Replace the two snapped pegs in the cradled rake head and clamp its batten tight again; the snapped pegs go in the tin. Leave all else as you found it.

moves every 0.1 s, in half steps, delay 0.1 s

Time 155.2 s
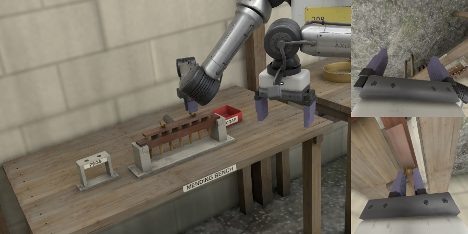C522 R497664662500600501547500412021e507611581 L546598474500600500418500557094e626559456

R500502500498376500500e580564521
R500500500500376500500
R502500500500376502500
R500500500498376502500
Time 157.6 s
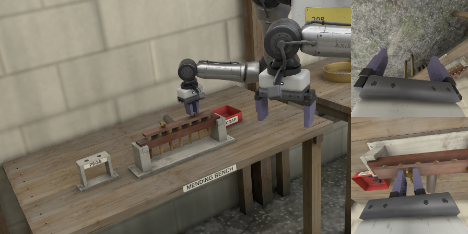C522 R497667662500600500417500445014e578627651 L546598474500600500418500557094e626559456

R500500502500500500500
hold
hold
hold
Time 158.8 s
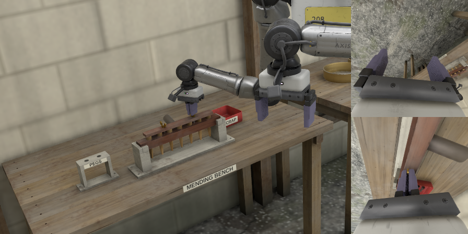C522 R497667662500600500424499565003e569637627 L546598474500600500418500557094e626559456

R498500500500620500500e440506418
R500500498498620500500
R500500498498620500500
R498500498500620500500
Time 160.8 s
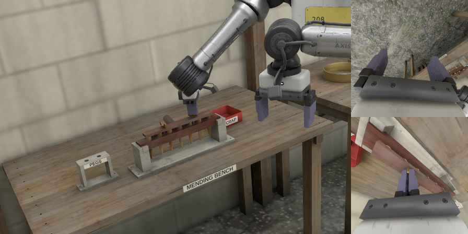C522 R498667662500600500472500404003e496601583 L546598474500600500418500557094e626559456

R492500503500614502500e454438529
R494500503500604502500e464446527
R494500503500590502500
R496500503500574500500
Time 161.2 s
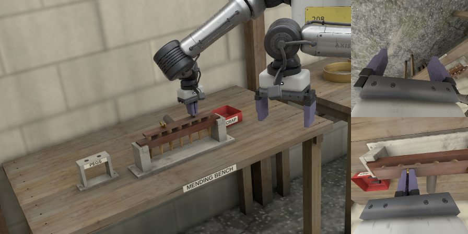C522 R497667662500600500412500452003e487588588 L546598474500600500418500557094e626559456

R497500505500546500500
hold
hold
hold
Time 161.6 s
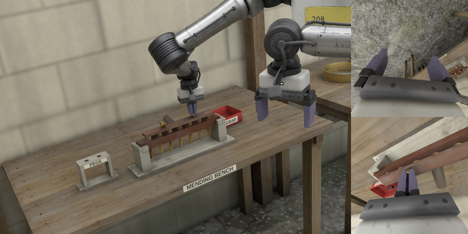C522 R497667662501600499403500476003e483583591 L546598474500600500418500557094e626559456

R496498503502502502521
R496498503502500502500
R497498505
hold
hold
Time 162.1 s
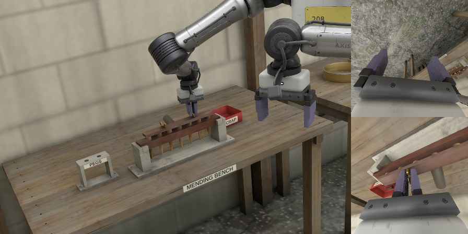C522 R497667662500600500403500475015e483583591 L546598474500600500418500557094e626559456

hold
hold
hold
R500474500500490500540
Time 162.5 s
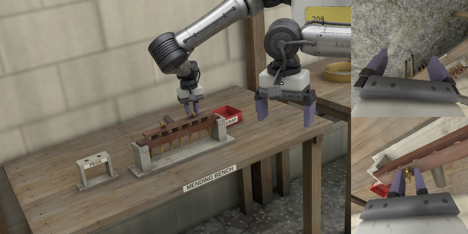C522 R497667662500600500403500476024e483583591 L546598474500600500418500557094e626559456

R500446500500478500540
R498422500500454500540e500486470
R500410500500432500540e507498465
R502404500500420500540e509502466
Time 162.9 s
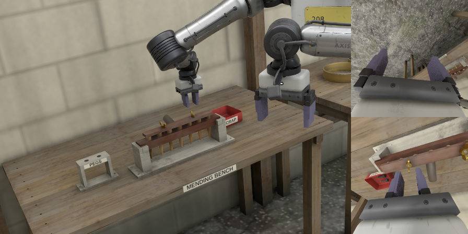C522 R497655662500600500411500454035e483580588 L546598474500600500418500557094e626559456

R500406500500420500540e508502475
R498426500500434500540
R500452498500454498537
R500476500500476500500
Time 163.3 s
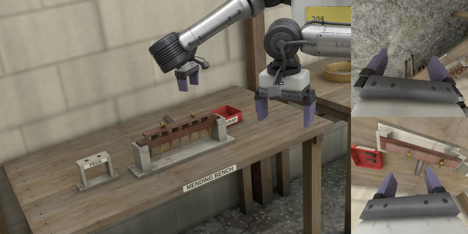C522 R497638662500600501444500417071e484580582 L546598474500600500418500557094e626559456

R500492500
hold
hold
hold
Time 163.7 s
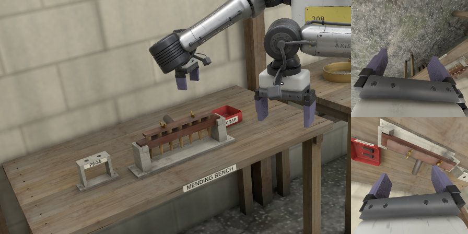C522 R497636662500600500450500413094e485580582 L546598474500600500418500557094e626559456

hold
hold
hold
hold
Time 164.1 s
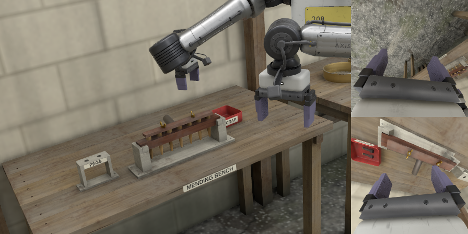C522 R497636662500600500450500413094e485580582 L546598474500600500418500557094e626559456

hold
hold
hold
hold
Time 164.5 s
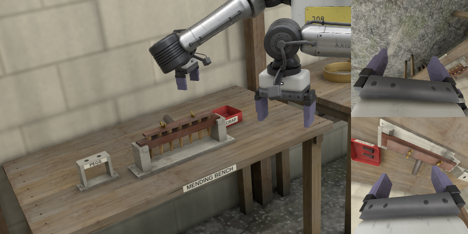C522 R497636662500600500450500413094e485580582 L546598474500600500418500557094e626559456

done
